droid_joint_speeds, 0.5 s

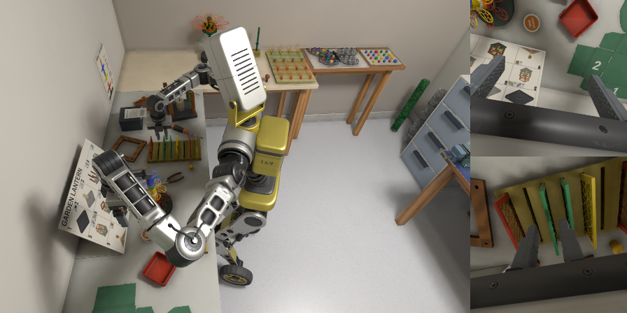R joints 84 33 -91 96 85 -86 -46, 455 -123 906, -1 0 -100, -95 -32 1, 28. L joints 143 79 -113 107 -71 115 -130, 335 396 1139, 0 0 -100, -33 94 0, 110. Torso joints 409. Base. Camera -47 785 1925, 9 -65 -76, -98 -20 5

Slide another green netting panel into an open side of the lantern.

[-0.10, -0.02, -0.06, -0.04, -0.09, 0.11, -0.01, 0.75, 0.00, 0.00, 0.00, 0.00, 0.00, 0.00, 0.00, 0.00, 0.000, 0.000, 0.000, 0.000]
